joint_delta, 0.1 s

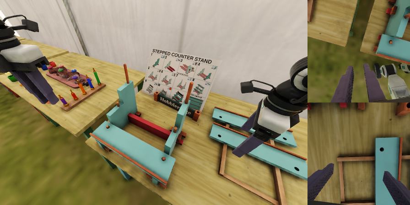R joints 110 71 -104 124 -82 90 1, 364 -300 166, 0 0 -100, 79 -62 0, 114. L joints 106 67 -80 102 -79 113 35, 412 369 283, 0 1 -100, -4 -100 -1, 23. Torso joints 358. Base. Head 3 43. Camera 152 4 532, 72 4 -69, 5 -100 0

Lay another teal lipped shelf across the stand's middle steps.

R492509498490487501571501 B500500500 E500500
